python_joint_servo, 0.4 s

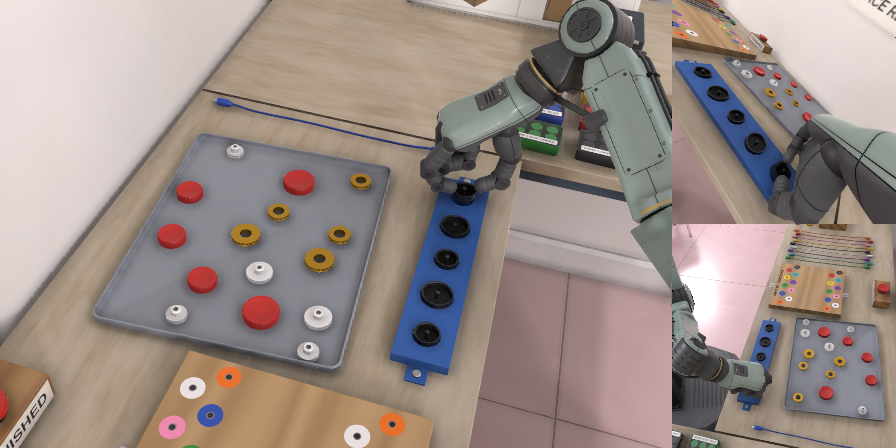R joints 76 9 107 37 -103 -63, 308 -392 25, 0 0 -100, 100 0 0, 12, tips 22 34 129, 24 77 131, 8 53 80, -14 50 71. Torso joints 618. Camera 563 356 681, -8 -72 -69, -100 6 5
arm.servo_j([1.321, 0.159, 1.873, 0.641, -1.791, -1.093])
arm.gripper.move(0.012)
arm.move_thumb(0.022, 0.034, 0.129)
arm.move_index(0.024, 0.077, 0.131)
arm.move_middle(0.008, 0.053, 0.080)
arm.move_ring(-0.014, 0.050, 0.071)
torso.move(0.618)

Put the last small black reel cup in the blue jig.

arm.servo_j([1.320, 0.152, 1.861, 0.639, -1.777, -1.104])
arm.gripper.move(0.000)
arm.move_thumb(0.022, 0.036, 0.127)
arm.move_index(0.024, 0.072, 0.129)
